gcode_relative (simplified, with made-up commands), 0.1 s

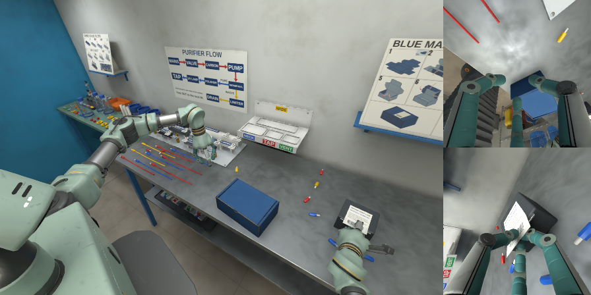R 764 -272 88, 93 13 -35, -34 -4 -94, 2, tips 0 -5 145, 5 7 145, -6 12 148. L 577 334 170, 2 -21 -98, 100 9 0, 46, tips 0 31 146, 27 -15 146, -27 -15 146. Base. Camera 168 -281 784, 51 62 -59, 74 -67 -8

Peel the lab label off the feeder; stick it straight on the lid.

T1 G91 G1 X0.0 Y0.0 Z0.0 A0.0 B0.0 C0.0 S0.0
T2 G91 G1 X0.0 Y0.0 Z0.0 A0.0 B0.0 C0.0 S46.4
